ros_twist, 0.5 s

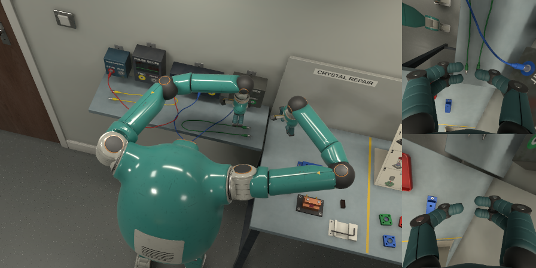R 410 -374 145, 29 0 -96, 87 41 27, 18, tips 0 -18 130, 12 17 131, -12 17 130. L 397 -170 119, 0 0 -100, 99 14 0, 18, tips 0 18 130, 12 -17 131, -12 -17 131. Base. Camera -661 -167 1650, 52 7 -85, 23 -97 6

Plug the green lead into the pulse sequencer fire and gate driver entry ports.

right_twist: {linear: {x: 0.000, y: 0.000, z: 0.000}, angular: {x: 0.00, y: 0.00, z: 0.00}}
right_gripper: {position: 0.018}
right_thumb: {thumb_x: 0.000, thumb_y: 0.000, thumb_z: 0.000}
right_index: {index_x: 0.000, index_y: 0.000, index_z: 0.000}
right_middle: {middle_x: 0.000, middle_y: 0.000, middle_z: 0.000}
left_twist: {linear: {x: 0.000, y: 0.000, z: 0.000}, angular: {x: 0.00, y: 0.00, z: 0.00}}
left_gripper: {position: 0.018}
left_thumb: {thumb_x: 0.000, thumb_y: 0.000, thumb_z: 0.000}
left_index: {index_x: 0.000, index_y: 0.000, index_z: 0.000}
left_middle: {middle_x: 0.000, middle_y: 0.000, middle_z: 0.000}
cmd_vel: {linear: {x: 0.002, y: -0.093}, angular: {z: -0.004}}
